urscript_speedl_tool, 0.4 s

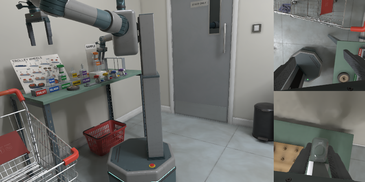R -446 266 2436, -24 96 17, 57 0 82, 42. L -551 4 1214, 0 100 0, -90 0 43, 128. Base. Camera 1222, -2 26 96, 100 8 0

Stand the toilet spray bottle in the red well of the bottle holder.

speedl(in_tool([0.009, -0.148, -0.176, 0.04, -0.04, -0.23]), a=5) # right
rq_move(177) # right
speedl(in_tool([0.000, 0.000, 0.000, 0.00, 0.00, 0.00]), a=5) # left
rq_move(0) # left
set_base([0.000, 0.000, 0.000])
